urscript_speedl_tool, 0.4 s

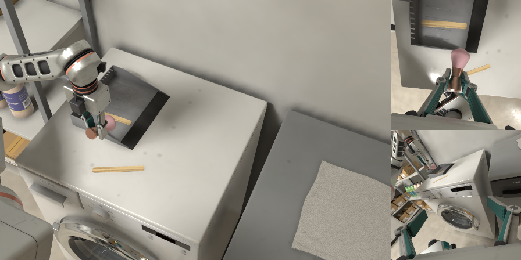R -29 1036 243, -12 31 94, 97 24 4, 144. L -242 985 749, 1 100 0, 87 -1 -49, 27. Camera 1952, 3 79 61, 100 -3 0

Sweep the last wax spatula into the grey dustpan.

speedl(in_tool([0.000, 0.000, 0.000, 0.00, 0.00, 0.00]), a=5) # right
rq_move(0) # right
speedl(in_tool([-0.119, -0.026, -0.010, 0.44, -0.69, 1.34]), a=5) # left
rq_move(255) # left
